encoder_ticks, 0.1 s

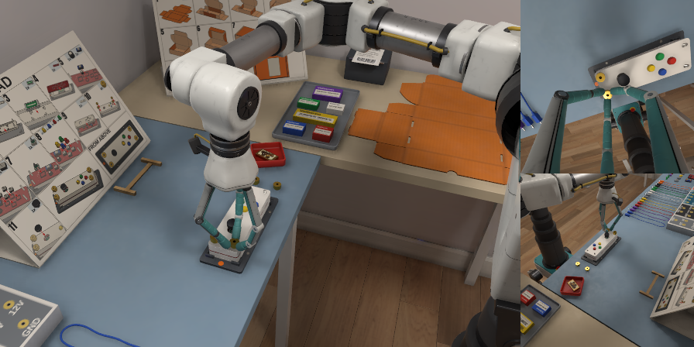R joints 98 21 -91 99 -90 89 35, 473 42 851, 0 1 -100, -74 -67 0, 12, tips 0 -12 199, 11 6 199, -11 7 199. Torso joints 255. Base. Camera 197 564 1470, 31 -72 -62, -92 -40 1
3160,2292,1016,3175,1029,3063,2449,12,0,-12,199,11,6,199,-11,7,199,255,0,0,2048

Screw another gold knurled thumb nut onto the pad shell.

3158,2293,1019,3179,1026,3064,2940,0,0,-3,196,-1,1,194,1,0,194,255,0,0,2048
